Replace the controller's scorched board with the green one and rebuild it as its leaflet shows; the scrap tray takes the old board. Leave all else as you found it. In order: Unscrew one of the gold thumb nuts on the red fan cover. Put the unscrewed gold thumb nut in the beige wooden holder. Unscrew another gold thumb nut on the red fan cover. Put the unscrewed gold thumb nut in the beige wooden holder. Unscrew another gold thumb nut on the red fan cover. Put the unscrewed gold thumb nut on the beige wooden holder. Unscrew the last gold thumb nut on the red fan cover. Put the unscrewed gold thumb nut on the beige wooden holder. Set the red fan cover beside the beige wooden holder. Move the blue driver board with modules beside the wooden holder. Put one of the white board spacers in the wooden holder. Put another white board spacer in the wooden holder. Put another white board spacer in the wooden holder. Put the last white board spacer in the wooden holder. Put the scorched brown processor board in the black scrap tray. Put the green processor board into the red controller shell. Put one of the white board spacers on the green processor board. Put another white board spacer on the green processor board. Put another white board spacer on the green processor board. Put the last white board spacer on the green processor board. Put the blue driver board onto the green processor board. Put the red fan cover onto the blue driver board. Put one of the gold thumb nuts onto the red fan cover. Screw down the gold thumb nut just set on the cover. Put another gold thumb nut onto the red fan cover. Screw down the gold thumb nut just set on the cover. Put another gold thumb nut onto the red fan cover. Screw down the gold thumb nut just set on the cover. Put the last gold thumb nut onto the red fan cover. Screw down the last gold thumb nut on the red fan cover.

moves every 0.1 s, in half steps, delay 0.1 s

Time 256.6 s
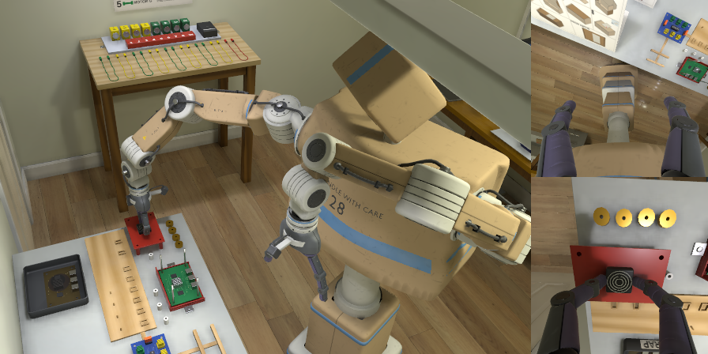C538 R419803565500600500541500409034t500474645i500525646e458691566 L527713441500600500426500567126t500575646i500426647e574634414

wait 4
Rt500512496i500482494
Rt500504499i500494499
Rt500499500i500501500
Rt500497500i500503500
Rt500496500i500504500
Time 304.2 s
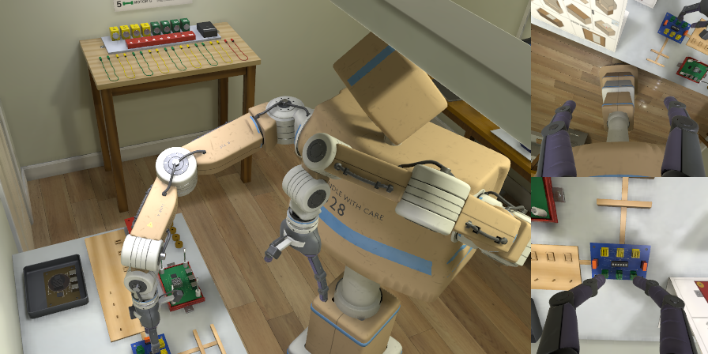C538 R445793453501600500541500409042t500470646i500529647e462695496 L527713441500600500426500567126t500575646i500426647e574634414

R504552502
R503548500
R503542500
R504532502
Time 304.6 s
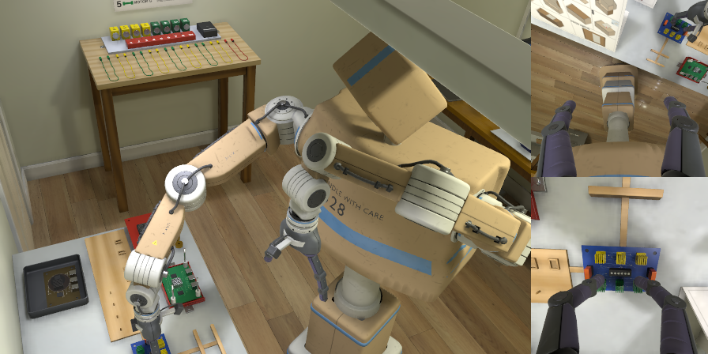C538 R444804453501600500541500409043t500470646i500530647e469704491 L527713441500600500426500567126t500575646i500426647e574634414

R504522502
hold
R504498502
R505496503
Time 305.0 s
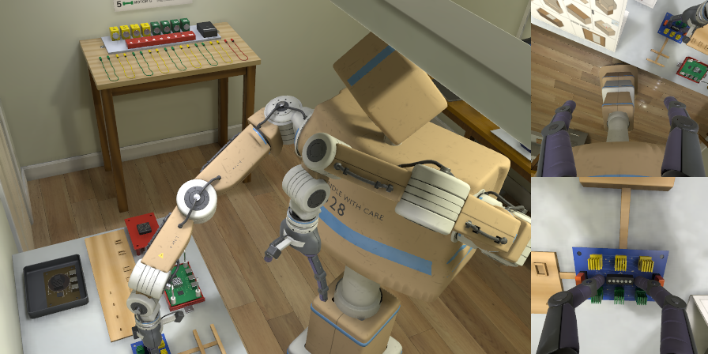C538 R444809453500600500541500409043t500470646i500530647e473707489 L527713441500600500426500567126t500575646i500426647e574634414

hold
Rt500505500i500495500
hold
Rt500505500
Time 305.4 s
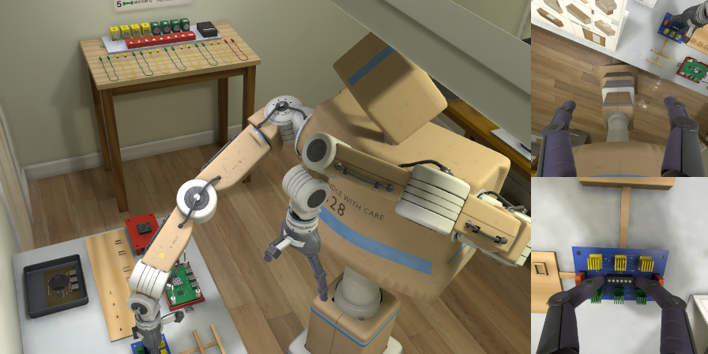C538 R444809453500600500541500409040t500472646i500528646e473707489 L527713441500600500426500567126t500575646i500426647e574634414

Rt500501500i500499500
Rt500507498i500490497
Rt500513496i500481494
R505494503t500517494i500475491
R505478506
R506462510503500500500t500517495
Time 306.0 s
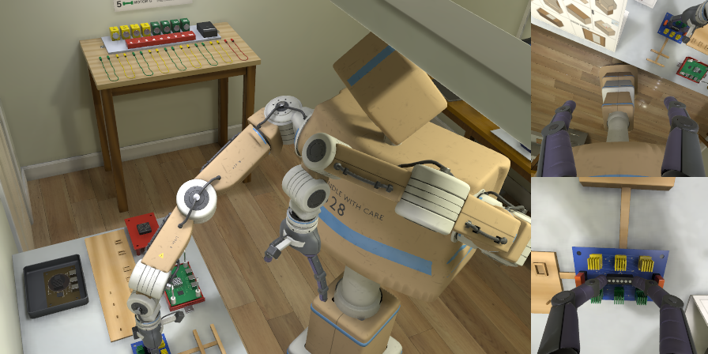C538 R444808453500600500541500409034t500475646i500525646e471706490 L527713441500600500426500567126t500575646i500426647e574634414

R507448526
R510440545500500500500
R512426562e435444587
R512422572e448442589
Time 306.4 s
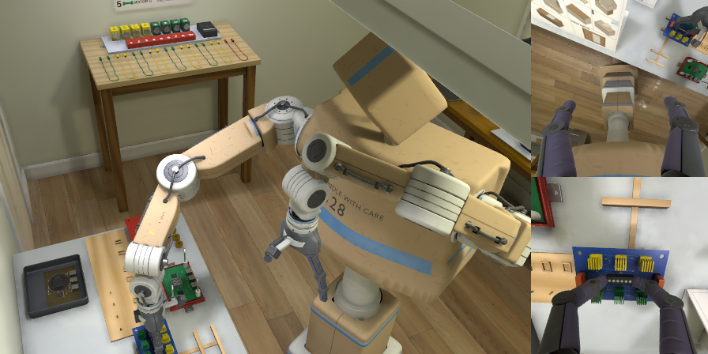C538 R446796462499600500541500409034t500475646i500526646e458695505 L527713441500600500426500567126t500575646i500426647e574634414

R515432583e459454589
R516452587e472468586
R516472597
R517490605
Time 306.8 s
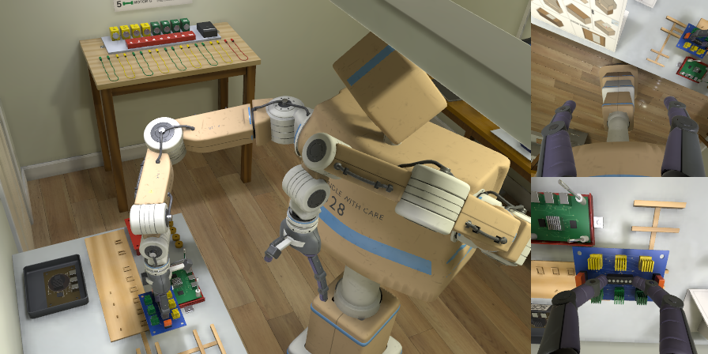C538 R448785481499600500541500409034t500475646i500526646e450687527 L527713441500600500426500567126t500575646i500426647e574634414

R517498607
R517498607
R517496605
R518496599
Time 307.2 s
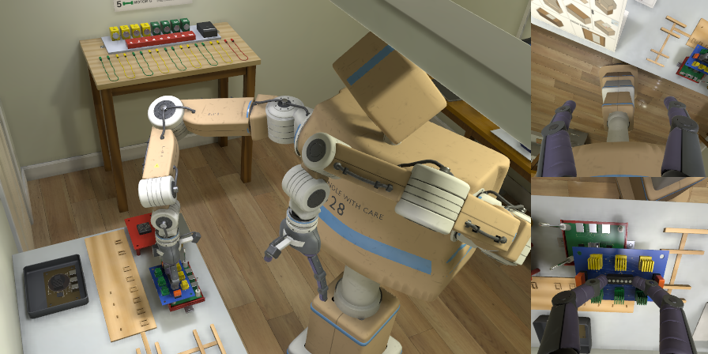C538 R451785504499600500541500409034t500475646i500526646e451686549 L527713441500600500426500567126t500575646i500426647e574634414

R515502580
R511506555
R505502527
R502498509
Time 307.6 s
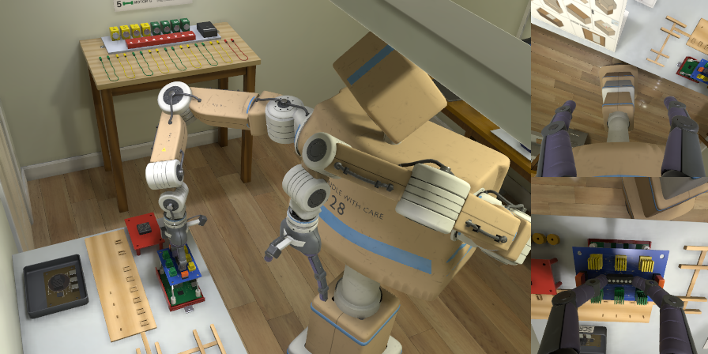C538 R453786517500600500541500409034t500475646i500526646e455685560 L527713441500600500426500567126t500575646i500426647e574634414

hold
hold
hold
R503500500
R502504499
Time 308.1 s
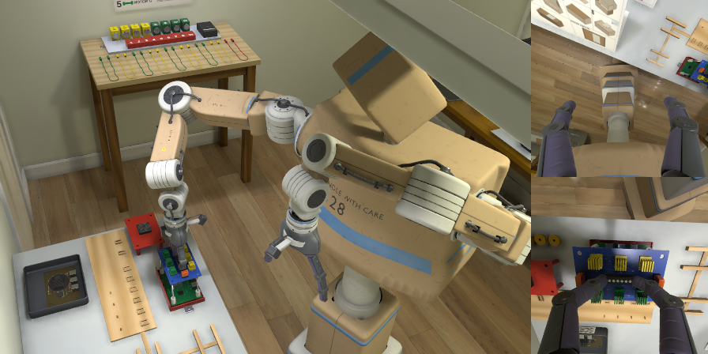C538 R453787517500600500541500409034t500475646i500526646e455686560 L527713441500600500426500567126t500575646i500426647e574634414

R502506496
R502506496
R502506499
R503506500
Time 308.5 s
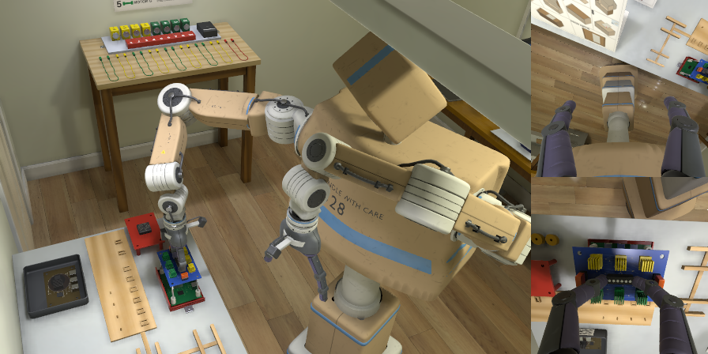C538 R453789516500600501541500409034t500475646i500526646e454687559 L527713441500600500426500567126t500575646i500426647e574634414

R504506502
R503506500
R503506500
R503504500
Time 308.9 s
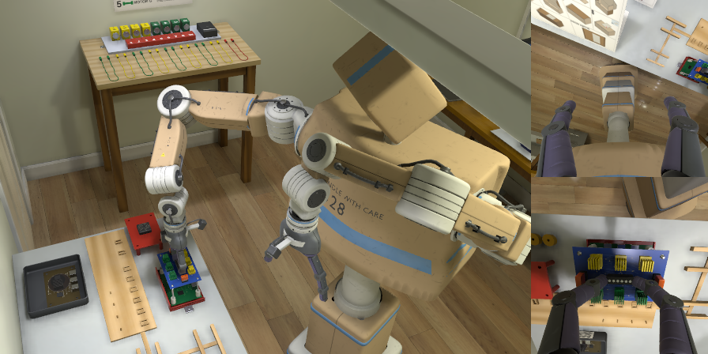C538 R453791516500600501541500409034t500475646i500526646e454688558 L527713441500600500426500567126t500575646i500426647e574634414

R503506500
R503506500
R503506500
R503504500
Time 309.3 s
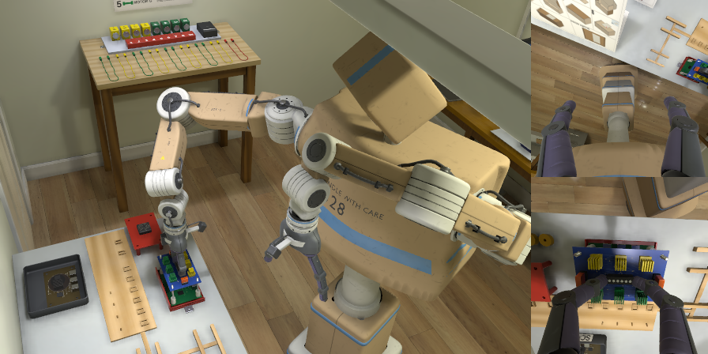C538 R453793516500600501541501409034t500475646i500526646e454689557 L527713441500600500426500567126t500575646i500426647e574634414

R503502500
hold
hold
hold
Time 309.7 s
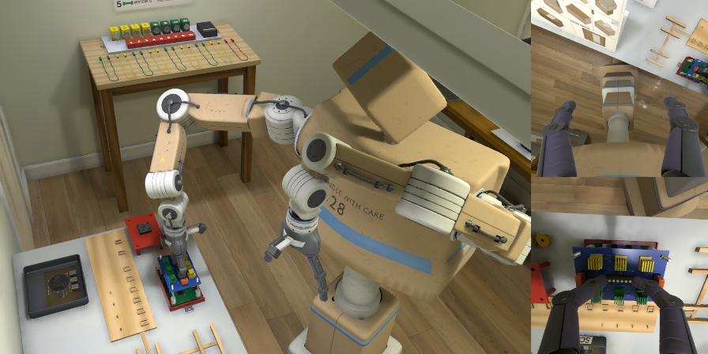C538 R453794516500600501541501409034t500475646i500526646e454689557 L527713441500600500426500567126t500575646i500426647e574634414

R503510500
R503524500
R504528502
R503526500e497510484
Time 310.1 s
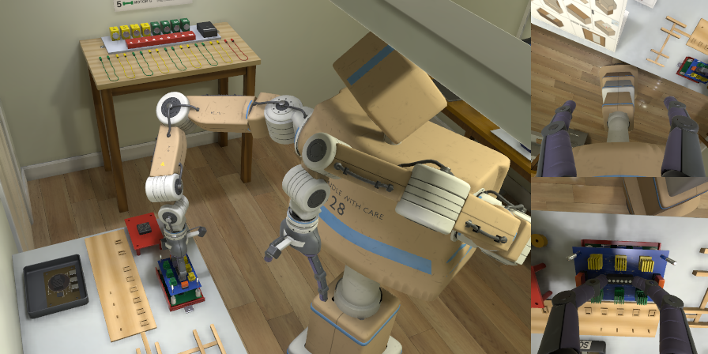C538 R453799516500600501541501409034t500475646i500526646e454691555 L527713441500600500426500567126t500575646i500426647e574634414

R504520499e497504487
R503512500
hold
R503498500
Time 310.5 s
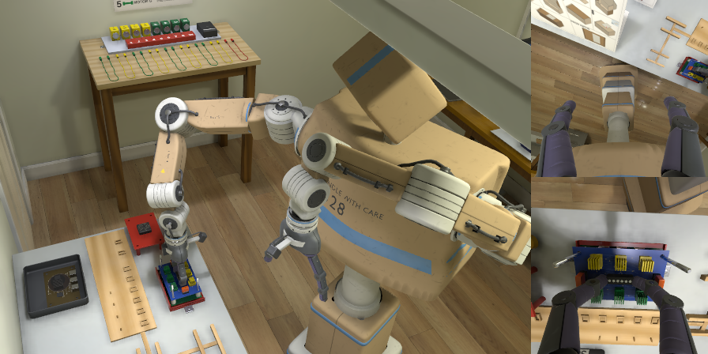C538 R453803516500600501541500409034t500475646i500526646e454692553 L527713441500600500426500567126t500575646i500426647e574634414

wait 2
Rt500512496i500482495
Rt500504499i500494499
Rt500499500i500501500
Rt500497500i500503500
Rt500497500i500503500
hold
R503494500
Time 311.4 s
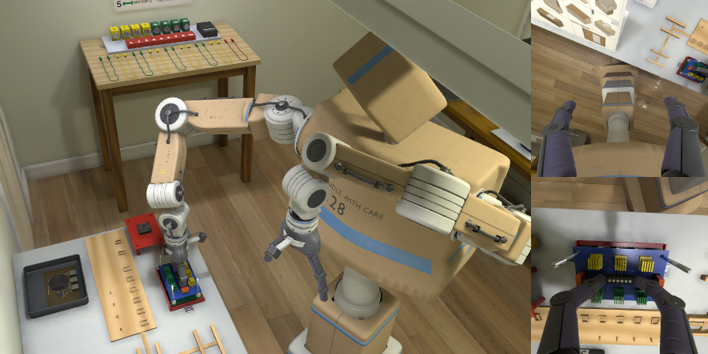C538 R453803516500600500541500409041t500471646i500529646e454692553 L527713441500600500426500567126t500575646i500426647e574634414

R503478500
R503458500t500499500
R503444500
R503438500t500499500
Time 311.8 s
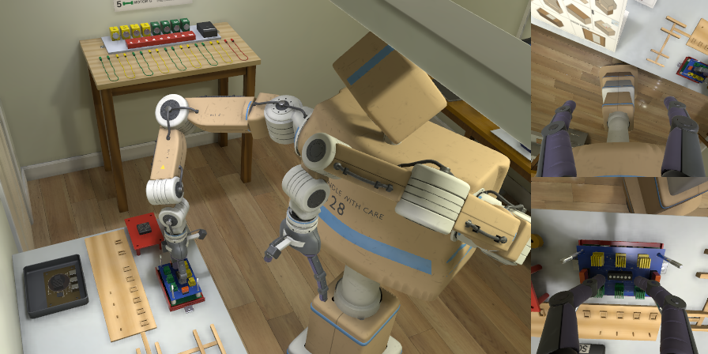C538 R453797516500600500541500409042t500471646i500529646e454689557 L527713441500600500426500567126t500575646i500426647e574634414

R498440507
R490448516
R478468535
R467486553
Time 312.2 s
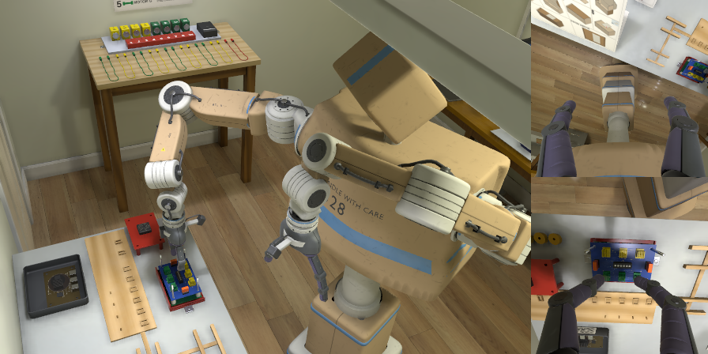C538 R451786519500600500541500409043t500470646i500529646e456684564 L527713441500600500426500567126t500575646i500426647e574634414

R454494569
R450496576
R450496579
R448496580
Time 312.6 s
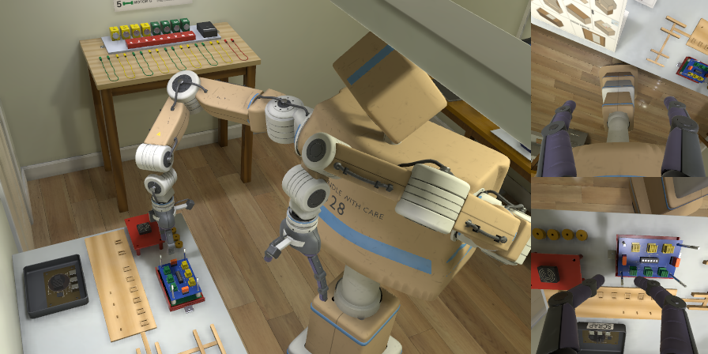C538 R440785534500600500541500409043t500470646i500529646e461682573 L527713441500600500426500567126t500575646i500426647e574634414

R445496580
R447496579
R448496580
R451496575
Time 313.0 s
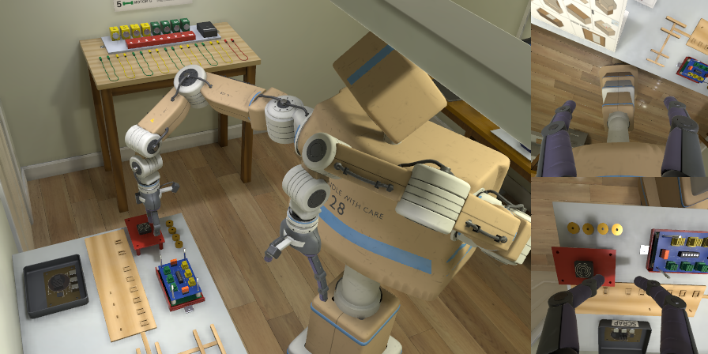C538 R428785552501600500541500409043t500470646i500529646e463682577 L527713441500600500426500567126t500575646i500426647e574634414

R459496563
R470496548
R486496526
hold
